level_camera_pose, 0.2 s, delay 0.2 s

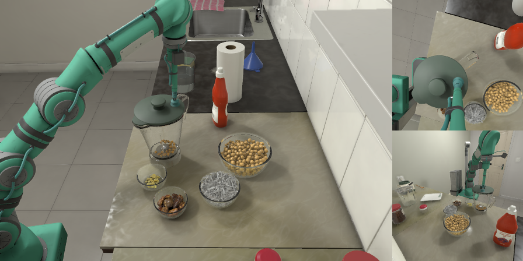R -89 599 878, -7 100 -3, 91 7 41, 0. Camera 1809, -2 63 78, 100 3 0
R478650469493600497591507541000

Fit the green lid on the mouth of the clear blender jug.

R478651469494600498591507541040
